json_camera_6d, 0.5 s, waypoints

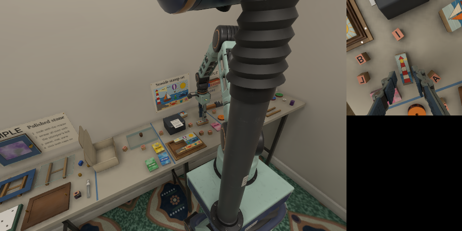R 200 4 1085, 11 82 57, -30 -52 80, 38. Base. Camera 1519, -11 -81 -58
{"arm": {"position": [0.200, 0.004, 1.085], "rotation": [-0.948, 0.257, -0.189, -0.300, -0.516, 0.802], "gripper": 0.038}, "base": [0.000, 0.000, 0.000]}

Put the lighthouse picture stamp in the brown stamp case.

{"arm": {"position": [0.203, 0.027, 1.101], "rotation": [-0.948, 0.258, -0.188, -0.301, -0.528, 0.794], "gripper": 0.038}, "base": [0.000, 0.000, 0.000]}
